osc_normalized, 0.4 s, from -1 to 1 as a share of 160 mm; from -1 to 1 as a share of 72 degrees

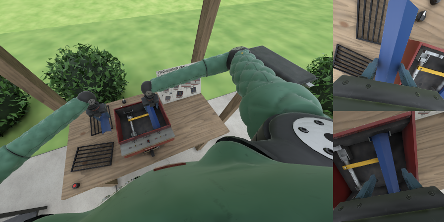R 624 -101 208, 0 0 -100, -1 -100 0, 72. L 679 247 197, 0 1 -100, 6 -100 -1, 56. Base. Head -21 56. Camera 132 -24 892, 52 -21 -83, -36 -93 0

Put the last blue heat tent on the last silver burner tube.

[-0.001, -0.002, 0.000, 0.000, 0.000, 0.000, -0.30, -0.232, -0.516, 0.062, -0.001, -0.001, -0.029, 0.17, 0.000, 0.000, 0.000, 0.000, 0.000]
